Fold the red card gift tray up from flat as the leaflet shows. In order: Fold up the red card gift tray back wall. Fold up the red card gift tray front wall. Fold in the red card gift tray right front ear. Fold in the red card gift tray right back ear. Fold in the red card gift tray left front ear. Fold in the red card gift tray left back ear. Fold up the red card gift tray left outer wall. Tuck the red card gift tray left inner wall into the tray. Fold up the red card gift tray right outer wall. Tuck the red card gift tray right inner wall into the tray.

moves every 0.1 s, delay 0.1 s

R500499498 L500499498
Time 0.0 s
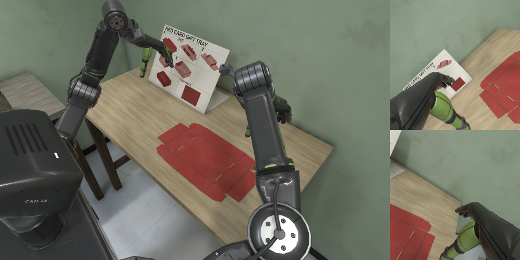C543 R551615378500600501579500562096t515488623i521606624m504606625r487607622l472604602e536596291 L470607441500600499421499438096t515512623i521394624m504394625r487393622l472396602e408620423

R500497498 L500497498
R500493498e500494501 L500492499e500494500
R499486499e500487501 L500486499e500487500
R500480499e500481501 L499480498e499481500
R500476499e499478501 L499476498e500478500
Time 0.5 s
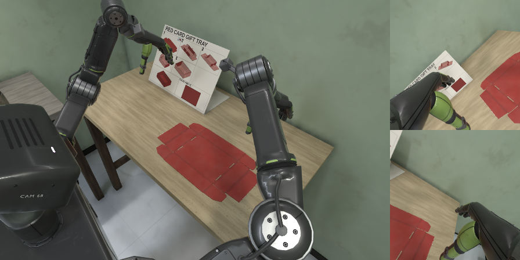C543 R551611378500600501579500562096t515488623i521606624m504606625r487607622l472604602e536593291 L470604441500600499421499438096t515512623i521394624m504394625r487393622l472396602e408617423

R500472498e498475502 L500471498e502474499
R499472498e498476502 L500472498e503475499
R499476498e499478501 L500475498e501478500
R499479498e500479501 L500478499e500479500
R500478498e500479501 L500478499e500479500
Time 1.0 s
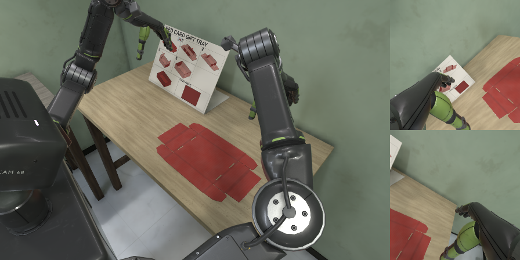C543 R551597378500600501579500562096t515488623i521606624m504606625r487607622l472604602e536578291 L470589441500600499421499438096t515512623i521394624m504394625r487393622l472396602e408602423

R500476499e499479501 L499476498e501478500
R500477499e499479501 L499476498e501478500
R499478498e500479501 L500477498e500479500
R500478498e500479500 L500478498e500479500
R500478498e500479501 L500478498e500479500
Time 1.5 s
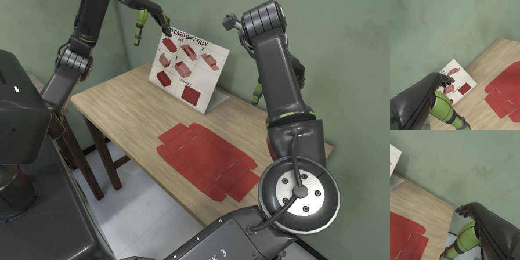C543 R551586378500600501579500562096t515488623i521606624m504606625r487607622l472604602e535569291 L470578441500600499421499438096t515512623i521394624m504394625r487393622l472396602e409592423

R500478498e500479501 L499478498e500480500
R499478498e500479501 L499477498e500479500
R499480498e500480501 L500479498e499480500
R500485498e502483500 L500484498e497484501
R500491498 L500491498
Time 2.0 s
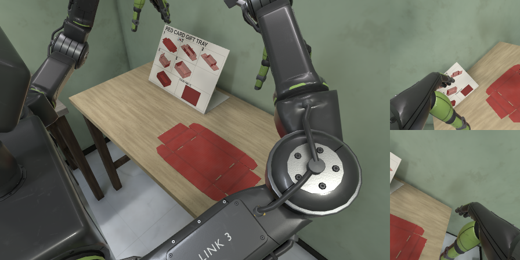C543 R551575378500600501579500562096t515488623i521606624m504606625r487607622l472604602e536556291 L470567441500600499421499438096t515512623i521394624m504394625r487393622l472396602e408580423

hold
hold
L499498498
L499498498
hold
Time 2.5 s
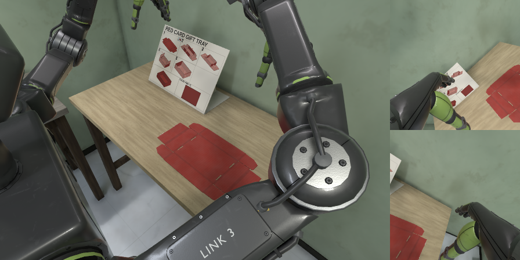C543 R551574378500600501579500562096t515488623i521606624m504606625r487607622l472604602e536555291 L470567441500600499421499438096t515512623i521394624m504394625r487393622l472396602e408579423

B500503504
B499513514
B498526527
B497537540
B496545548
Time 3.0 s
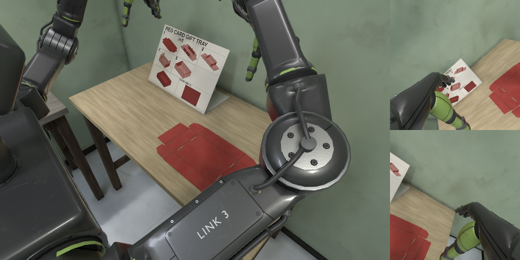C543 R540574392499600501574500567096t515488623i521606624m504606625r487607622l472604602e529555306 L454566449499600500426499433096t515512623i521394624m504394625r487393622l472396602e392579428

B495548551
B496546548
B497538541
B497527530
B498513515
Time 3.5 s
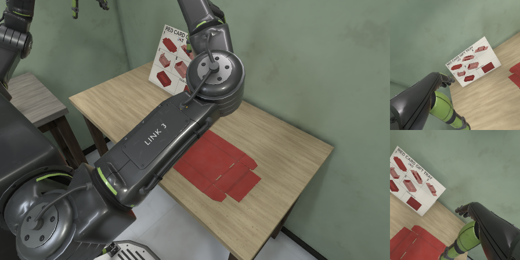C543 R504574426500600500562500578096t515488623i521606624m504606625r487607622l472604602e512555336 L411567469501600499438500422096t515512623i521394624m504394625r487393622l472396602e356579436

hold
hold
hold
hold
hold
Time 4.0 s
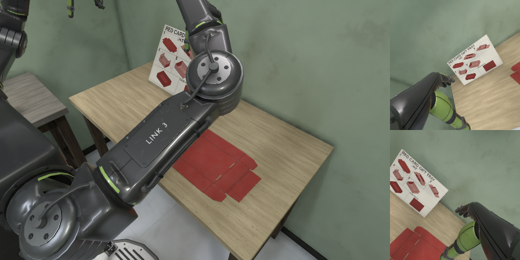C543 R506574425499600501562500579096t515488623i521606624m504606625r487607622l472604602e511555337 L412566467500600499438499421096t515512623i521394624m504394625r487393622l472396602e355579436

hold
hold
hold
hold
hold
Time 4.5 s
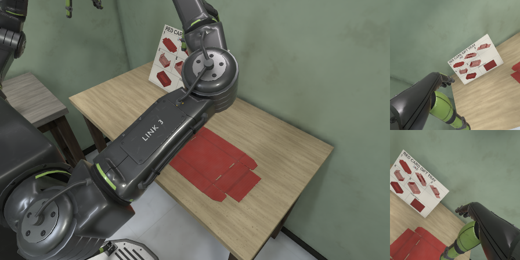C543 R504574426500600501562500579096t515488623i521606624m504606625r487607622l472604602e510555338 L411566468500600499438499421096t515512623i521394624m504394625r487393622l472396602e354579436

Rm500497500
Ri498500500m500480498r500487501l500497502
Ri496500500m500453483r500460494l502476507
Ri495500500m502446459r502440468l506444494
Rm503463455r503452451l507441464
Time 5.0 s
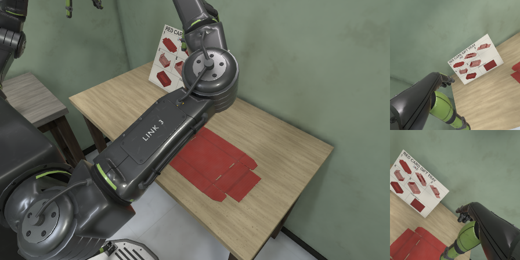C543 R504574426500600500562500579078t515488623i517606624m504557605r487561612l474573609e510555338 L410566468500600499438499421096t515512623i521394624m504394625r487393622l472396602e354579436

Ri498500500m502487470r502479456l504465454
Rr501496477l501494469
Rm500500496l500501487
Rl500501496
Rr500500499
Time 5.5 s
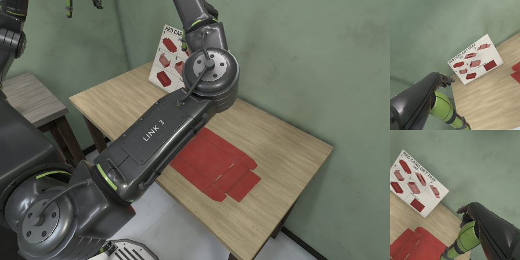C543 R504574426500600500562500579072t515488623i515606624m506544574r490540567l478539561e510555338 L411566468500600499438499421096t515512623i521394624m504394625r487393622l472396602e354579436

Rl501500499 Li501500500r500513502l500503502
Li502500500m501500500r501546492l502524507
Li502500500m502500500r502560468l506556494
Lr502547450l507559464
Lr502518458l504535454
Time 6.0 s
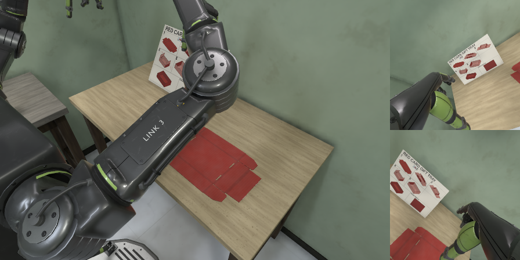C543 R504574426500600500562500579072t515488623i515606624m506544574r490540567l479539560e510555338 L411566468500600499438499421096t515512623i523395624m506394625r489457590l478454594e354579436

Lr501503478l501506469
Ll500499487
Ll500499496
Lr500500498
R498500499501500502500 Ll500500499
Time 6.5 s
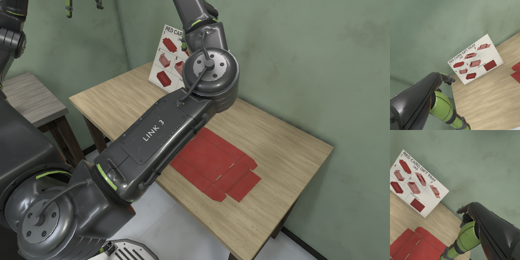C543 R504574426500600500562500579072t515488623i515606624m506544574r490540567l479539560e510555338 L411566468500600499438499421096t515512623i523394624m506394625r490460568l478461561e354579436

R496501500502500504500
R494503501503500507500e502502500
R491504502504501511500e503503498
R489505503505501514500e504504498 L500499498
R486505504505502517500e505506498
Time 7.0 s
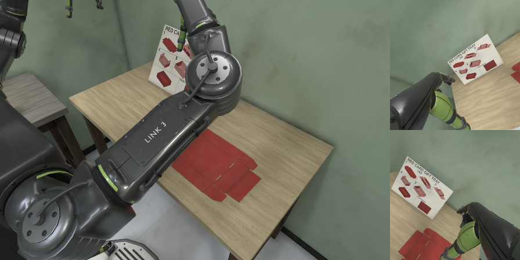C543 R499576428484599506562505578072t515488623i515606624m506544574r490540567l479539560e512557337 L411567468500600499438499421096t515512623i523394624m506394625r490460566l478461560e354579436

R483504504506503520500e506507497
R481503504507503523500e508508495
R480501504506504526500e508510495
R479496503506506530500e509510494
R479493503506507534500e510511493
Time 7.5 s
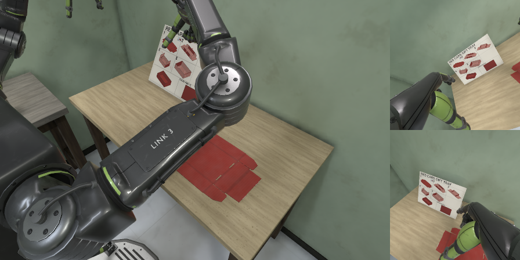C543 R487577431444581518561526575072t515488623i515606624m506544574r490540567l479539560e516561334 L411566468500600499438499421096t515512623i523394624m506394625r490460566l478461560e354579436

R480489502505509537500e510511493
R483484502503510540500e510513491
R487480501502511543500e511514490
R493475501500512546500e511515489
R501471500498514550500e511515489
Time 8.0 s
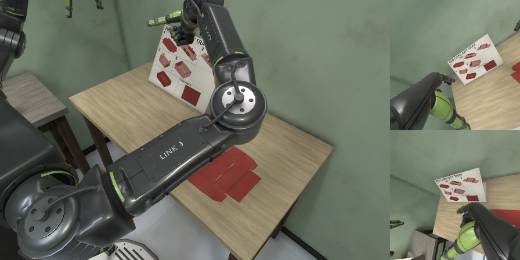C543 R478567434410528533544559568072t515488623i515606624m506544574r490540567l479539560e521566329 L410566468500600499438499421096t515512623i523394624m506394625r490460566l478461560e354579436

R511469500496515553500e511515487
R521470499494514555500e511517486
R532471499492514556500e510517487
R542476499490515559500e510518485
R551484498489515561500e510519482
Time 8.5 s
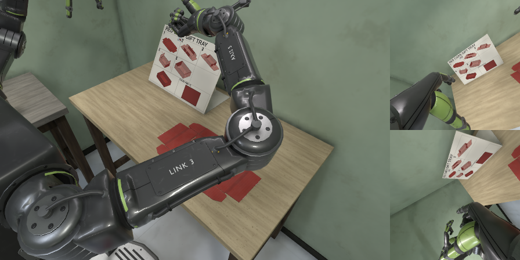C543 R492547436444445562476582551072t515488623i515606624m506544574r490540567l479539560e528575320 L411567468500600499438499421096t515512623i523394624m506394625r490460566l478461560e354579436

R559493496488514563500e509518481
R565505495487513564500e507516482
R568518492487513565500e507517481
R568530489487513565500
R564540485487514566500
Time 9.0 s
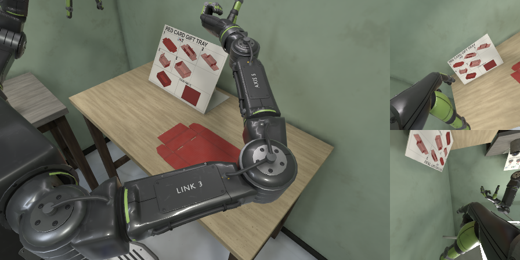C543 R530553435535452580417524550072t515488623i515606624m506544574r490540567l479539560e533583309 L411566468500600499438500421096t515512623i523394624m506394625r490460566l478461560e354579436

R559554482486514566500
R550560477487515564500
R541568474487516562500e502516482
R530573473487517558500e501518485
R520575475485517552500e500516490
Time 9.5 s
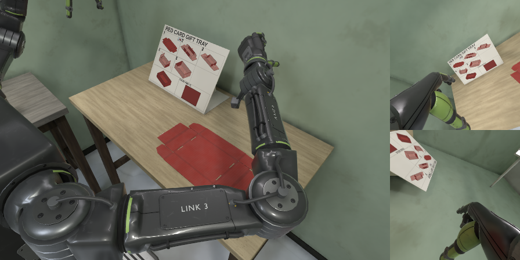C543 R557591423564540566451454575072t515488623i515606624m506544574r490540567l479539560e534591298 L411566468500600499438500421096t515512623i523394624m506394625r490460566l478461560e353579436

R509578478481515544500e499517499
R499578486477510533500e497519511
R491571497477501518500e494524522
R487557507481493505500e492525528
R486543511485488498500e490523527
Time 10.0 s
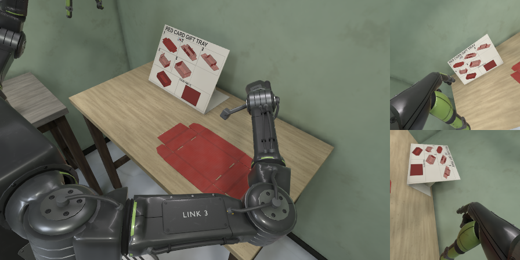C543 R557629417540585535483469594072t515488623i515606624m506544574r490540567l479539560e533600301 L411566468500600499438499421096t515512623i523394624m506394625r490460566l478461560e354579436

R486535512488486495500e489520525
R486530511491486494500e489518523
R486528510493487494500e489517521
R486527509494487495500e488517520
R485526509495487496500e488515518
